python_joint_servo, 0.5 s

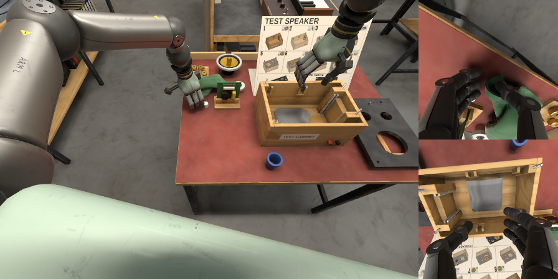R joints 119 19 -124 70 -77 33 33, 643 -196 1016, 0 0 -100, -23 97 0, 56, tips 0 -38 145, 23 36 147, 0 36 147, -23 36 147. L joints 96 30 -116 74 -59 12 -4, 654 209 822, 10 -12 -99, 77 64 0, 26, tips 0 23 145, 23 -22 147, 0 -21 147, -23 -21 146. Torso joints 691. Base. Camera 124 16 1403, 52 12 -85, 23 -97 0
right.servo_j([2.069, 0.335, -2.162, 1.222, -1.341, 0.576, 0.579])
right.gripper.move(0.056)
right.move_thumb(0.000, -0.038, 0.145)
right.move_index(0.023, 0.036, 0.147)
right.move_middle(0.000, 0.036, 0.147)
right.move_ring(-0.023, 0.036, 0.147)
left.servo_j([1.674, 0.523, -2.033, 1.291, -1.029, 0.205, -0.065])
left.gripper.move(0.026)
left.move_thumb(0.000, 0.023, 0.145)
left.move_index(0.023, -0.022, 0.147)
left.move_middle(0.000, -0.021, 0.147)
left.move_ring(-0.023, -0.021, 0.146)
torso.move(0.691)
base.move(0.000, 0.000, 0.000)

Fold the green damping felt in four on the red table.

right.servo_j([2.069, 0.336, -2.161, 1.224, -1.341, 0.575, 0.580])
right.move_middle(0.000, 0.037, 0.146)
left.servo_j([1.672, 0.500, -2.029, 1.263, -1.032, 0.214, -0.065])
left.move_index(0.023, -0.021, 0.147)
left.move_middle(0.000, -0.020, 0.146)
left.move_ring(-0.023, -0.021, 0.147)
base.move(0.000, 0.000, -0.001)
